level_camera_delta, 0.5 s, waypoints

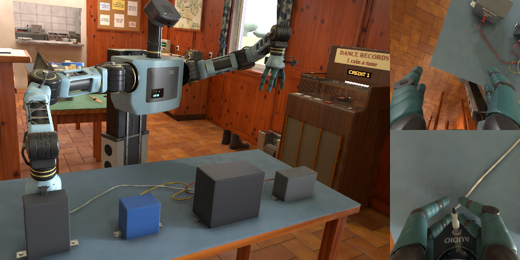R -365 520 796, -9 98 15, 92 2 40, 15, tips 19 -17 131, 19 14 131, -19 12 131, -19 -13 131. L 347 212 1410, 0 100 0, -61 0 -79, 112, tips 19 66 131, 19 -66 131, -19 -66 131, -19 66 131. Base. Camera 571, 3 29 96, 100 -9 0

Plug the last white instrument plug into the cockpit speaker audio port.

R498501501497498498504t500499500i500503500m500502500r500498500 L500500499 B500501500
